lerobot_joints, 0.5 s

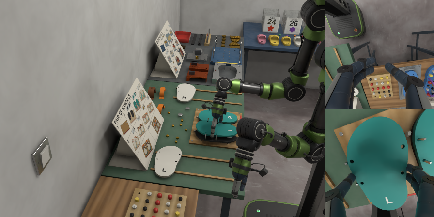R joints -5 -2 99 39 -84 106, 462 -117 62, 1 1 -100, -19 -98 -1, 109, tips 0 -63 146, 12 64 146, -12 64 146. L joints 33 -4 130 -25 -94 -147, 358 460 231, 0 0 -100, 25 97 0, 22, tips 0 20 146, 12 -19 146, -12 -19 146. Torso joints 718. Base. Camera 449 1327 1139, 17 -81 -56, -98 -20 0
{"right_j1.pos": -5.0, "right_j2.pos": -2.2, "right_j3.pos": 98.6, "right_j4.pos": 38.7, "right_j5.pos": -84.5, "right_j6.pos": 106.1, "right_grip.pos": 87, "right_thumb_x.pos": 0.0, "right_thumb_y.pos": -62.8, "right_thumb_z.pos": 145.6, "right_index_x.pos": 11.5, "right_index_y.pos": 63.6, "right_index_z.pos": 146.5, "right_middle_x.pos": -11.5, "right_middle_y.pos": 63.8, "right_middle_z.pos": 146.2, "left_j1.pos": 33.5, "left_j2.pos": -4.0, "left_j3.pos": 130.2, "left_j4.pos": -25.3, "left_j5.pos": -93.9, "left_j6.pos": -147.3, "left_grip.pos": 17, "left_thumb_x.pos": 0.0, "left_thumb_y.pos": 20.4, "left_thumb_z.pos": 145.8, "left_index_x.pos": 11.5, "left_index_y.pos": -18.5, "left_index_z.pos": 146.4, "left_middle_x.pos": -11.5, "left_middle_y.pos": -19.0, "left_middle_z.pos": 146.4, "t1.pos": 718.4, "forward.pos": 0.0, "left.pos": 0.0, "turn_left.pos": 0.0}

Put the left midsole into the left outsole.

{"right_j1.pos": -4.9, "right_j2.pos": -2.7, "right_j3.pos": 98.6, "right_j4.pos": 39.0, "right_j5.pos": -84.1, "right_j6.pos": 105.9, "right_grip.pos": 75, "right_thumb_x.pos": 0.0, "right_thumb_y.pos": -35.4, "right_thumb_z.pos": 147.4, "right_index_x.pos": 11.5, "right_index_y.pos": 40.6, "right_index_z.pos": 148.7, "right_middle_x.pos": -11.5, "right_middle_y.pos": 39.8, "right_middle_z.pos": 148.4, "left_j1.pos": 33.4, "left_j2.pos": -4.0, "left_j3.pos": 130.2, "left_j4.pos": -25.4, "left_j5.pos": -93.9, "left_j6.pos": -147.3, "left_grip.pos": 17, "left_thumb_x.pos": 0.0, "left_thumb_y.pos": 20.6, "left_thumb_z.pos": 145.9, "left_index_x.pos": 11.5, "left_index_y.pos": -18.9, "left_index_z.pos": 146.5, "left_middle_x.pos": -11.5, "left_middle_y.pos": -18.7, "left_middle_z.pos": 146.5, "t1.pos": 718.1, "forward.pos": 0.0, "left.pos": 0.0, "turn_left.pos": 0.0}
